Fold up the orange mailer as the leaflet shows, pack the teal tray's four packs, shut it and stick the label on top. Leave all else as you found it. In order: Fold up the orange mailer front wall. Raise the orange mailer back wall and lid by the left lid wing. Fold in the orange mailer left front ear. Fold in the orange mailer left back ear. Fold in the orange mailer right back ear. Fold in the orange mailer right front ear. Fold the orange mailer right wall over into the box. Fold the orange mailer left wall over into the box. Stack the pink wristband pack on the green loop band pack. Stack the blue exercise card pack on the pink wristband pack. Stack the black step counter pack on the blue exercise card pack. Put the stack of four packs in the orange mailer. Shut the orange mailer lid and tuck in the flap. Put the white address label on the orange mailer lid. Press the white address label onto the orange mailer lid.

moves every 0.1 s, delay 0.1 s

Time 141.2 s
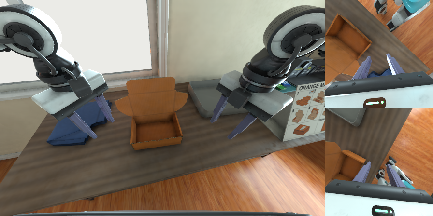C547 R551579299500600500551500414060e616497264 L451579299500600500451500413060e387497262 E500547

B486501439
B484501434
B483501429
L501499500 B483501426
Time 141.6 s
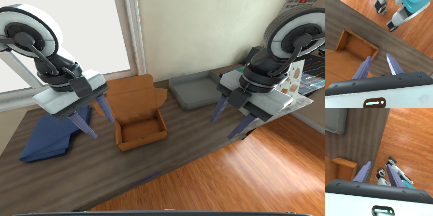C547 R551579299500600500551501414060e616497263 L451579299500600500451500413060e387497263 E500547

B482501423
R501500500 B481501420
B481501418
B480502417
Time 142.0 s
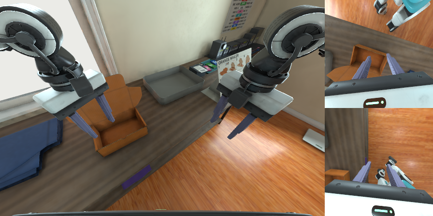C547 R551579299500600500551501414060e616497263 L451579299500600500451500413060e387497263 E500547

B480502416
R499500500500501499500 B480502416
B481501417
B481501418
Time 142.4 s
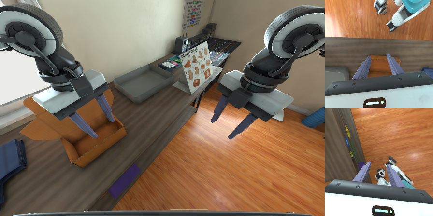C547 R551579299500600501550501413060e616497264 L451579299500600500451500413060e387497263 E500547

B481501420
B482502423
B482501426
B483501429
